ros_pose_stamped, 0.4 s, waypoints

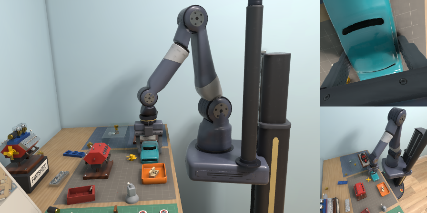R 318 118 16, 0 -1 -100, -98 -22 0, 74. Base. Camera 82 1093 426, 18 -96 -22, -98 -18 -3
pose: {position: {x: 0.3177, y: 0.1182, z: 0.0161}, orientation: {x: 0.781, y: -0.625, z: 0.003, w: 0.001}}
gripper: {position: 0.0737}
base: {forward: 0.0000, left: 0.0000, turn_left: 0.000}

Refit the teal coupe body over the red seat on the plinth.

pose: {position: {x: 0.3183, y: 0.1180, z: 0.0237}, orientation: {x: 0.781, y: -0.625, z: 0.003, w: 0.001}}
gripper: {position: 0.0666}
base: {forward: 0.0000, left: 0.0001, turn_left: 0.000}
